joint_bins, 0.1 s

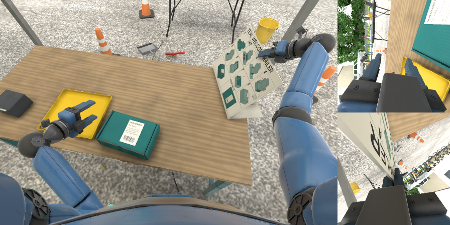R joints 31 52 59 42 -87 164, 749 -443 1052, 62 41 -67, -4 87 49, 7. L joints 42 -8 132 57 -87 -136, 466 310 1007, 82 -38 -42, -40 13 -91, 60. Torso joints 650. Base. Head 0 57. Camera 100 0 1562, 54 0 -84, 0 -100 0

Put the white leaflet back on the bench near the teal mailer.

127 128 135 129 123 129 0 128 128 128 128 128 128 164 128 128 128 128 128 128
